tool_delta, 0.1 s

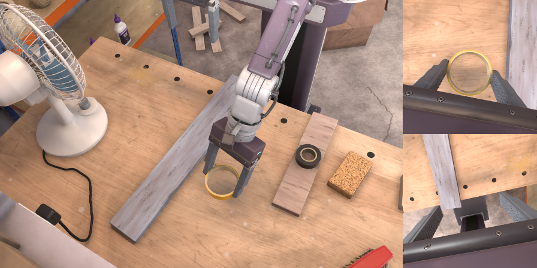R -73 593 693, 0 100 0, -87 0 50, 110. L -16 759 361, -29 91 -31, -74 0 68, 80. Camera 840, -7 84 54, 100 9 0

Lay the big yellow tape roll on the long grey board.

R500500500500500500500 L494534494495500511490
